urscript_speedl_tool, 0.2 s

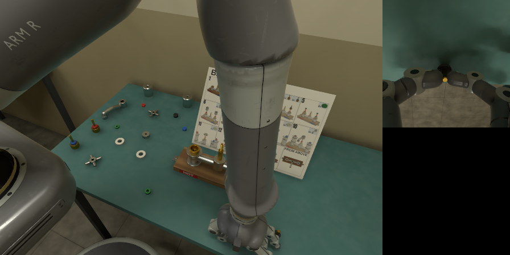R 133 635 203, 7 100 -3, 93 -8 -35, 4, tips 0 -16 157, 30 100 174, 0 11 159, -30 102 173. Camera 661, 1 70 71, 100 -1 0

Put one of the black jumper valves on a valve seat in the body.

speedl(in_tool([0.037, -0.031, -0.105, 0.00, 0.02, -0.15]), a=5)
rq_move(255)
set_thumb([0.000, 0.000, 0.000])
set_index([0.000, 0.000, 0.000])
set_middle([0.000, 0.000, 0.000])
set_ring([0.000, 0.000, 0.000])
